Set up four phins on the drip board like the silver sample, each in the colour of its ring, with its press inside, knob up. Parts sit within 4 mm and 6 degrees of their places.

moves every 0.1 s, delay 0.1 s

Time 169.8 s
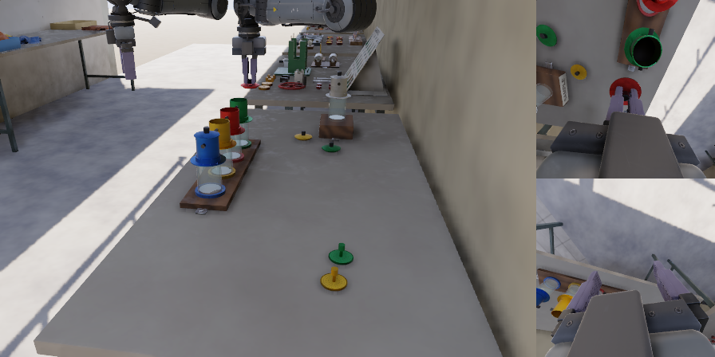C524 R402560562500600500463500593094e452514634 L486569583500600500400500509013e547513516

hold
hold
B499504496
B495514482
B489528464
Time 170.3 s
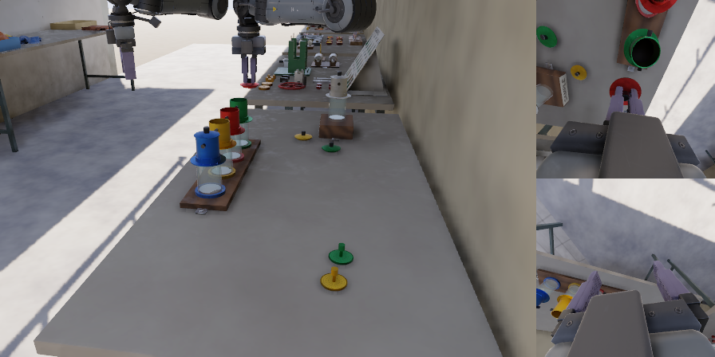C524 R402559563500600500465500594094e454514633 L486568582500600500401500511013e546513513

B485539450
B483545442
B483546441
B485541448
B489530462
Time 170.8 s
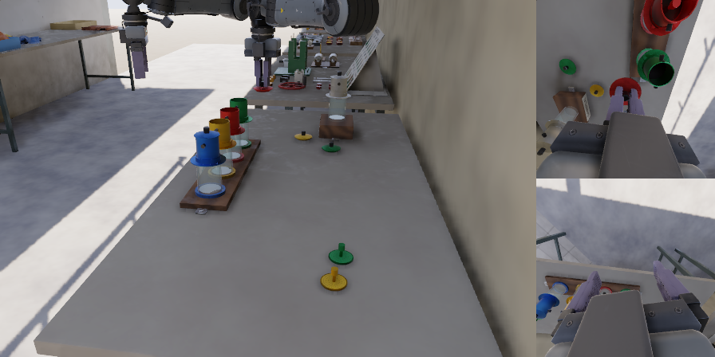C524 R412560566500600500485500599094e477514625 L498568567500600500405500532013e542513488

B496514480
hold
hold
hold
hold
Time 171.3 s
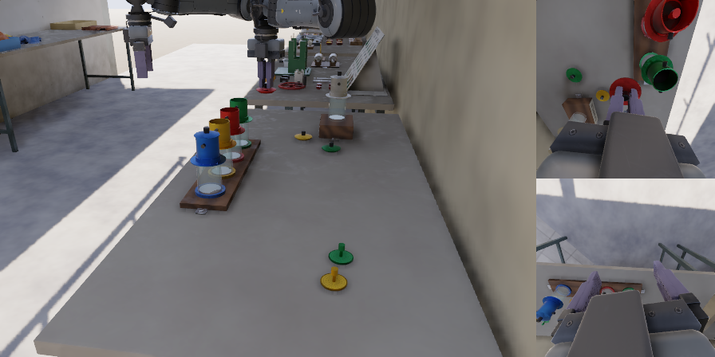C524 R412560567500600500488500599094e479514623 L499568565500600500406500535013e540513485

hold
hold
hold
L497499496500498500500
L492499492500496500500
L485499485500493500500
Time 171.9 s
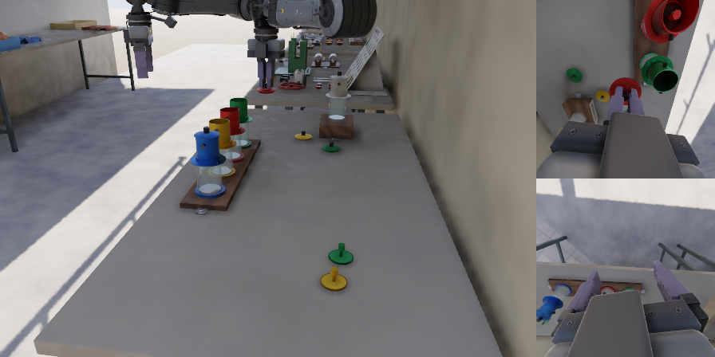C524 R412560567500600500488500599094e479514623 L498568564500600500406500533013e542513485

L478498479500489500500
L472499472500486500500
L469501468499484501500
L469503468499484501500
L471505471500486500500
